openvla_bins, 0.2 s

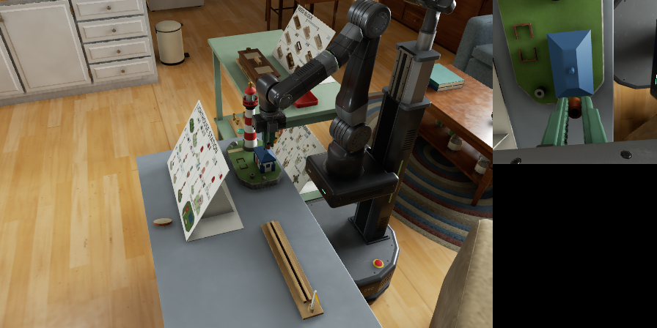R 79 -73 1419, 1 78 63, 95 -20 24, 14. Base. Camera 1739, -1 -77 -63

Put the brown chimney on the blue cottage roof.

123 121 145 128 128 128 24 128 128 128
